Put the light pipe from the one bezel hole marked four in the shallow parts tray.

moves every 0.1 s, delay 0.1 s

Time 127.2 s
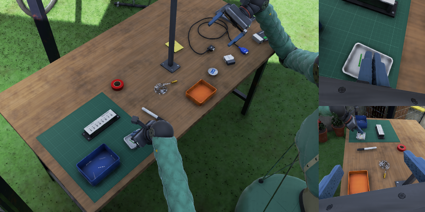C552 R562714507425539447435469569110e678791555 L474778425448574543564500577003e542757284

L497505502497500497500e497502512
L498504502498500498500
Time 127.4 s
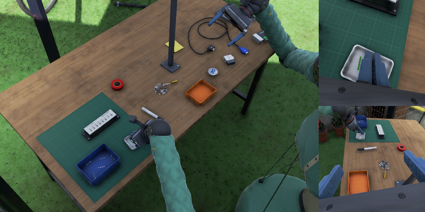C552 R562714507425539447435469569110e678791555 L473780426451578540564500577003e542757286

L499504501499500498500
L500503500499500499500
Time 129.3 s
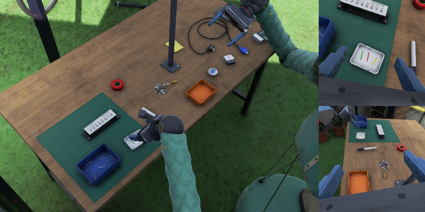C552 R562714506425539447435469569110e678791555 L482758419446572544564500577094e543750276

L508490493
hold
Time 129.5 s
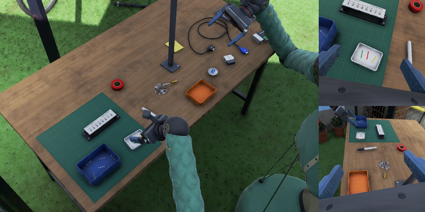C552 R562714507425539447435469569110e678791555 L484755417444569546563500577110e544750274

hold
L501499499
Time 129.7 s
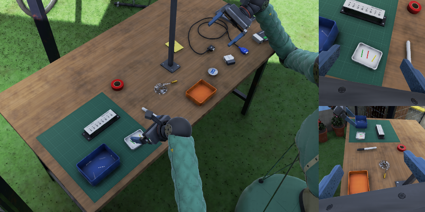C552 R562714506425539447435469569110e678791555 L485754416444568546564500577110e544750273

hold
hold
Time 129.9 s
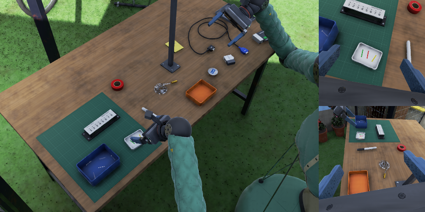C552 R562714507425539447435469569110e678791555 L485754416444568546563500577110e544750273

hold
hold
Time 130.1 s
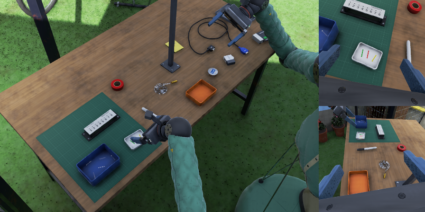C552 R562714506425539447435469569110e678791555 L485754416444568546563500577110e544750273

hold
hold
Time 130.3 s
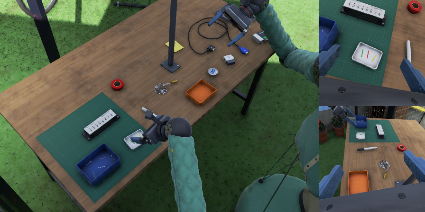C552 R562714506425539447435469569110e678791555 L485754416444569546563500577110e544750273

hold
hold
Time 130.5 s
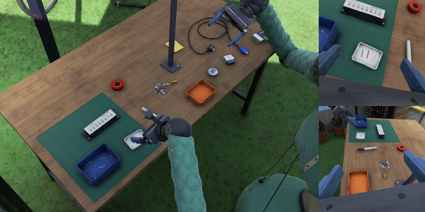C552 R562714506425539447435469569110e678791555 L485754416444569546563500577110e544750273

done
